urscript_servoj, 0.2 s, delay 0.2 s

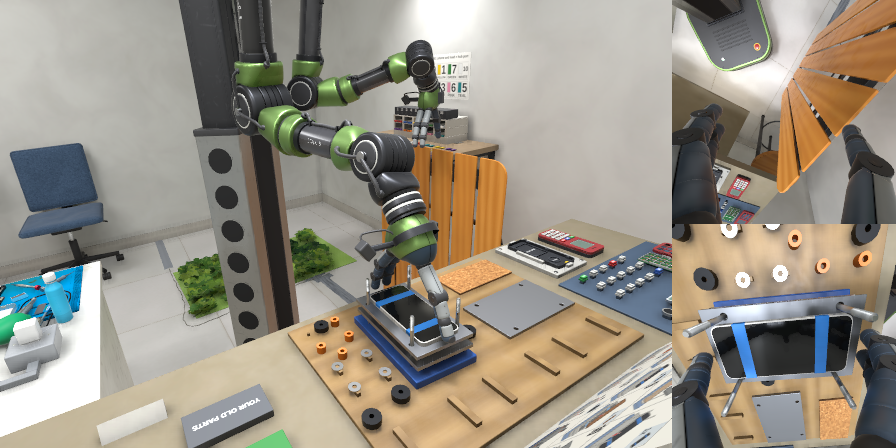R joints 37 -14 100 -12 -47 -161, 351 -446 75, 0 0 -100, -63 78 0, 126, tips 0 -86 139, 12 85 140, -12 85 140. L joints -6 -17 125 -38 -93 -114, 372 261 210, 1 0 -100, 38 92 0, 126, tips 0 75 145, 12 -74 147, -12 -74 147. Torso joints 840. Base. Camera 377 -976 429, -23 90 -37, 97 22 -7
servoj([0.6452, -0.2523, 1.7534, -0.2134, -0.8243, -2.8085]) # right
rq_move(0) # right
set_thumb([0.000, -0.086, 0.139]) # right
set_index([0.012, 0.085, 0.140]) # right
set_middle([-0.012, 0.085, 0.140]) # right
servoj([-0.0970, -0.2973, 2.1845, -0.6648, -1.6263, -1.9925]) # left
rq_move(0) # left
set_thumb([0.000, 0.075, 0.145]) # left
set_index([0.012, -0.074, 0.147]) # left
set_middle([-0.012, -0.074, 0.147]) # left
set_torso([0.840])
set_base([0.000, 0.000, 0.0000])

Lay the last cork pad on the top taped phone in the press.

servoj([0.6473, -0.2657, 1.8878, -0.1914, -0.9425, -2.8431]) # right
set_index([0.012, 0.084, 0.140]) # right
set_middle([-0.012, 0.084, 0.140]) # right
set_base([0.000, 0.000, 0.0004])
